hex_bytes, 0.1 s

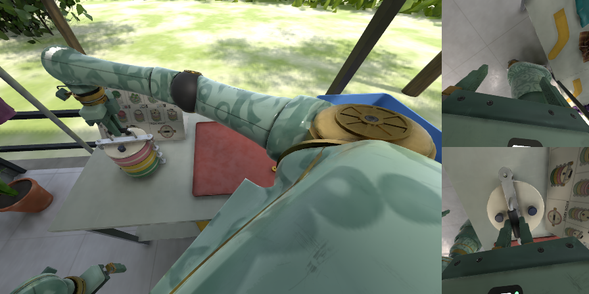R -356 363 362, -1 100 0, -15 0 99, 17. L -357 616 -58, 0 100 0, 65 0 76, 110. Base. Head -50 52. Camera 1385, 0 78 62, 100 0 0

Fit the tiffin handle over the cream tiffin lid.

8007FA80A800800800ED0800800800800800800000800800800800800
